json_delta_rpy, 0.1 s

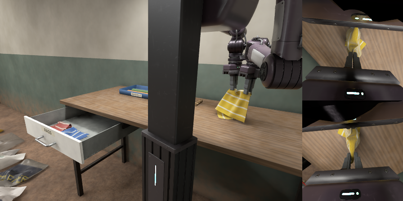R 365 -55 1007, 2 7 -100, 94 -33 -1, 11. L 398 29 1006, -3 -7 -100, -94 34 0, 3. Base. Camera -515 -378 1202, 62 73 -28, 76 -65 0

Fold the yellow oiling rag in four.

{"right": {"position": {"x": -3.2, "y": -1.0, "z": -0.2}, "rotation": {"roll": 0.0, "pitch": 0.0, "yaw": -3.4}, "grip": 0.06}, "left": {"position": {"x": 2.2, "y": -1.0, "z": -0.3}, "rotation": {"roll": 0.2, "pitch": 0.0, "yaw": -3.1}, "grip": 0.00}}
